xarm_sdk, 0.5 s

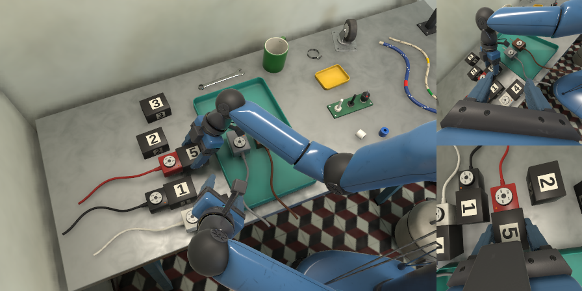R 446 -596 56, 52 1 -85, 2 -100 0, 65. L 434 -383 252, -37 -64 -67, -54 74 -40, 68. Camera 555 -101 1033, -17 -44 -88, -93 37 0
right.set_servo_cartesian([446.4, -596.0, 56.4, 180.0, -31.4, 1.0])
right.set_gripper_position(586)
left.set_servo_cartesian([434.5, -382.7, 252.0, -148.9, -38.6, -164.2])
left.set_gripper_position(611)

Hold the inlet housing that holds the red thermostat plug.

right.set_servo_cartesian([424.8, -563.5, 133.0, 174.2, -38.0, 13.4])
right.set_gripper_position(495)
left.set_servo_cartesian([433.8, -382.2, 252.4, -148.8, -38.6, -164.3])
